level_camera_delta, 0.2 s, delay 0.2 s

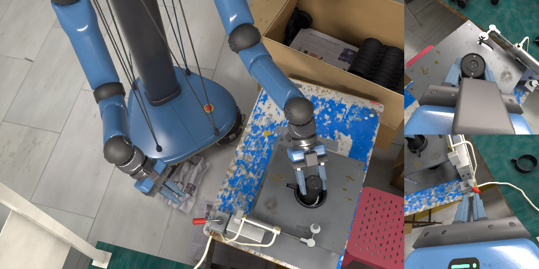R -177 1161 397, 61 71 -36, -50 0 -86, 12. L 201 1175 420, 17 67 -73, -98 1 -21, 47. Camera 2092, -8 89 45, 100 9 0

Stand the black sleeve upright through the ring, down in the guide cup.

R500500500 L501510501500500500490
